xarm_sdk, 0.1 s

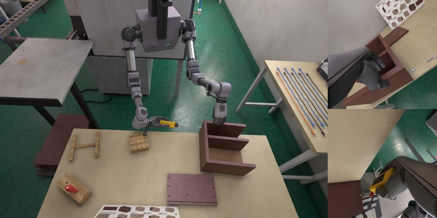R 581 -94 849, 38 93 -1, -59 23 -78, 35, tips 14 23 124, 23 72 125, 5 73 125, -13 73 122, -32 67 109. L 692 185 954, 0 0 -100, -92 39 0, 36, tips 15 -21 124, 23 -72 125, 5 -72 125, -13 -73 122, -34 -74 110. Base. Camera 1161 -343 1855, -57 21 -79, 30 95 3
right.set_servo_cartesian([581.2, -94.3, 848.6, -90.5, 39.1, -22.7])
right.set_gripper_position(310)
right.move_thumb(14.2, 22.5, 124.0)
right.move_index(22.8, 72.2, 125.2)
right.move_middle(5.0, 72.9, 125.4)
right.move_ring(-13.1, 72.7, 121.8)
right.move_little(-32.3, 67.1, 109.0)
left.set_servo_cartesian([691.9, 185.0, 953.7, 179.9, 0.0, -113.1])
left.set_gripper_position(319)
left.move_thumb(14.9, -21.2, 124.4)
left.move_index(22.8, -72.4, 125.1)
left.move_middle(5.0, -72.0, 125.3)
left.move_ring(-13.1, -73.1, 121.8)
left.move_little(-33.6, -73.7, 109.6)
base.move(0.0, 0.0, 0.0)

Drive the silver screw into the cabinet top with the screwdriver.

right.set_servo_cartesian([585.4, -77.7, 847.8, -89.6, 39.8, -23.1])
right.set_gripper_position(178)
right.move_thumb(23.2, 77.6, 92.8)
right.move_index(19.8, 39.2, 112.2)
right.move_middle(5.0, 51.8, 117.4)
right.move_ring(-12.0, 63.3, 119.6)
right.move_little(-32.5, 66.9, 109.0)
left.set_servo_cartesian([692.5, 185.1, 954.0, 180.0, 0.0, -113.1])
left.set_gripper_position(315)
left.move_thumb(15.1, -21.7, 124.6)
left.move_index(22.6, -72.1, 125.9)
left.move_middle(5.0, -72.0, 125.4)
left.move_ring(-13.5, -72.9, 121.8)
left.move_little(-34.0, -73.4, 109.6)
